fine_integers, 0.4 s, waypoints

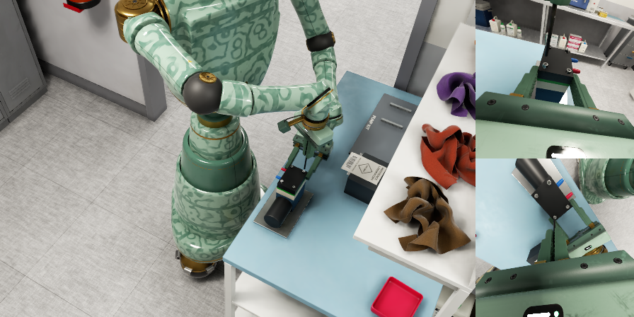R 447 22 205, 0 0 -100, -100 4 0, 3. L 425 18 102, 42 -87 -26, -90 -43 0, 56. Base. Camera 1093 -662 1296, -52 36 -77, 56 83 1
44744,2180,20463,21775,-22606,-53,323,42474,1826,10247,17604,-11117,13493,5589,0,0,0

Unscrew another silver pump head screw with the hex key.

45012,2084,20496,8881,-30079,-39,0,42526,1879,10292,17629,-11059,13562,4570,4,11,-2
